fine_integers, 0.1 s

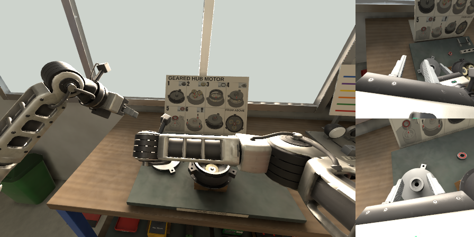R 521 96 81, 73 -3 -68, -4 -100 0, 60. L 536 218 215, 65 -28 -71, -39 -92 0, 44. Base. Camera 130 9 441, 86 8 -51, 10 -100 0
52064,9563,8073,28672,-582,12479,5980,53634,21816,21492,27144,-5524,11271,4377,0,0,0

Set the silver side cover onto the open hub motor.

52070,9593,7884,28650,-564,12489,5980,53627,21823,21478,27141,-5524,11267,4377,-15,0,-2
